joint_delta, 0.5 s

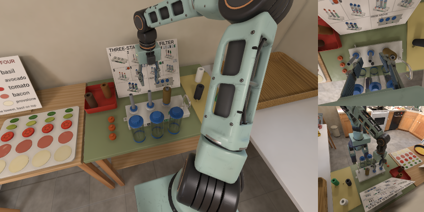R joints 37 39 54 96 -35 62 22, 545 14 219, 3 1 -100, 9 -100 0, 61. Torso joints 385. Base. Head -15 52. Camera -7 115 715, 60 -16 -78, -26 -96 0

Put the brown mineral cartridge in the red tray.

R595488484531513487459500 B500500500 E500500
